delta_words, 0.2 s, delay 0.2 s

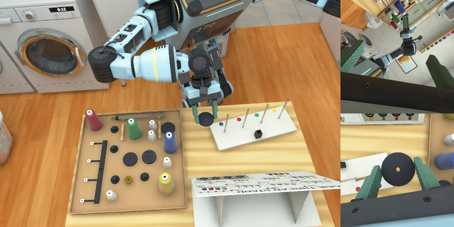R 77 832 537, 12 86 -49, -96 -2 -27, 57. L 541 690 644, -91 38 -15, -19 -73 -65, 110. Base. Camera 1008, -5 83 56, 100 6 0

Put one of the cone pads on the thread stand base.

R right 65 up 8 away 58 tipaway 0 close 10 L right 0 B500500500
